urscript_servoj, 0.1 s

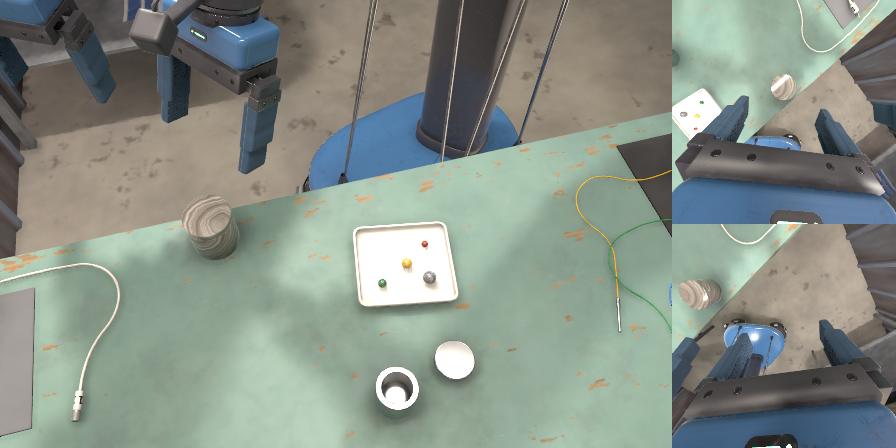R joints 1 29 82 0 -111 163, 598 -224 165, 1 0 -100, 28 -96 0, 94. L joints -31 22 90 -9 -91 -157, 571 -42 161, 37 -4 -93, -11 -99 0, 94. Torso joints 796. Camera 804 256 596, -41 -28 -87, -52 85 -3
servoj([0.0170, 0.5005, 1.4384, 0.0006, -1.9329, 2.8381]) # right
rq_move(0) # right
servoj([-0.5461, 0.3780, 1.5680, -0.1569, -1.5928, -2.7349]) # left
rq_move(0) # left
set_torso([0.796])

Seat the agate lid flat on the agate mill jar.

halt
